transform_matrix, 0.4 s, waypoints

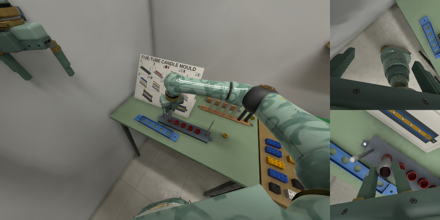R 541 -131 920, 20 0 -98, 10 -99 2, 30. L 523 272 1201, 0 1 -100, 0 -100 -1, 110. Base. Camera 142 -16 1378, 66 -14 -74, -21 -98 0
right matrix: 0.974 0.104 0.202 0.541 0.106 -0.994 0.000 -0.131 0.201 0.021 -0.979 0.920; gripper: 0.030
left matrix: 1.000 0.001 0.000 0.523 0.001 -1.000 0.006 0.272 0.000 -0.006 -1.000 1.201; gripper: 0.110
base: 0.000 0.000 0.000

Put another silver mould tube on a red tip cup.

right matrix: 0.974 0.106 0.201 0.548 0.108 -0.994 -0.001 -0.168 0.200 0.023 -0.980 0.961; gripper: 0.033
left matrix: 1.000 0.001 0.000 0.523 0.001 -1.000 0.000 0.272 0.000 0.000 -1.000 1.201
